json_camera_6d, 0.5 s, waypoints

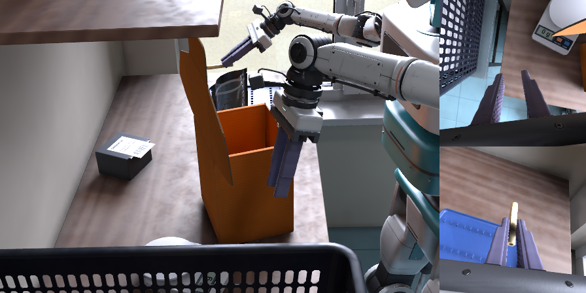R 21 -282 2151, -77 57 30, -12 -58 80, 13. L 108 72 1201, -19 90 39, -24 -43 87, 30. Base. Camera 1045, -6 -84 -54
{"right": {"position": [0.021, -0.282, 2.151], "rotation": [-0.628, -0.582, -0.516, -0.119, -0.584, 0.803], "gripper": 0.013}, "left": {"position": [0.108, 0.072, 1.201], "rotation": [-0.952, -0.068, -0.298, -0.241, -0.430, 0.870], "gripper": 0.030}, "base": [0.000, 0.000, 0.000]}

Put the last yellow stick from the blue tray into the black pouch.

{"right": {"position": [0.021, -0.351, 2.037], "rotation": [-0.637, -0.295, -0.712, -0.523, -0.514, 0.680], "gripper": 0.012}, "left": {"position": [0.108, 0.072, 1.201], "rotation": [-0.952, -0.068, -0.298, -0.241, -0.430, 0.870], "gripper": 0.030}, "base": [0.000, 0.000, 0.000]}
